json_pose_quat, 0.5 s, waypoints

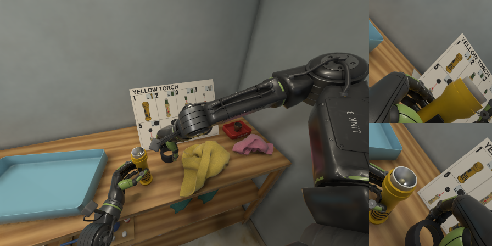R 442 -110 148, 1 0 -100, 94 33 1, 50, tips 15 14 124, 24 79 125, 6 79 125, -10 41 57, -21 40 52. L 460 -5 94, 36 -93 0, -93 -36 0, 34, tips 16 -22 124, 21 -71 125, 4 -71 125, -12 -71 122, -27 -68 109. Base. Head -22 38. Camera 101 -33 553, 73 -29 -62, -37 -93 0
{"right": {"position": [0.442, -0.110, 0.148], "rotation": [0.005, 0.578, 0.816, 0.002], "gripper": 0.050, "thumb": [0.015, 0.014, 0.124], "index": [0.024, 0.079, 0.125], "middle": [0.006, 0.079, 0.125], "ring": [-0.010, 0.041, 0.057], "little": [-0.021, 0.040, 0.052]}, "left": {"position": [0.460, -0.005, 0.094], "rotation": [0.400, 0.583, -0.402, 0.582], "gripper": 0.034, "thumb": [0.016, -0.022, 0.124], "index": [0.021, -0.071, 0.125], "middle": [0.004, -0.071, 0.125], "ring": [-0.012, -0.071, 0.122], "little": [-0.027, -0.068, 0.109]}, "base": [0.000, 0.000, 0.000], "head": [-0.384, 0.665]}

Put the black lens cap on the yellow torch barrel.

{"right": {"position": [0.451, -0.061, 0.231], "rotation": [0.001, 0.420, 0.908, 0.000], "gripper": 0.035, "thumb": [0.018, 0.046, 0.116], "index": [0.022, 0.062, 0.122], "middle": [0.006, 0.062, 0.121], "ring": [-0.010, 0.042, 0.056], "little": [-0.021, 0.041, 0.051]}, "left": {"position": [0.460, -0.006, 0.094], "rotation": [0.402, 0.584, -0.400, 0.582], "gripper": 0.019, "thumb": [0.019, -0.061, 0.108], "index": [0.020, -0.048, 0.118], "middle": [0.004, -0.059, 0.121], "ring": [-0.013, -0.064, 0.120], "little": [-0.027, -0.066, 0.109]}}
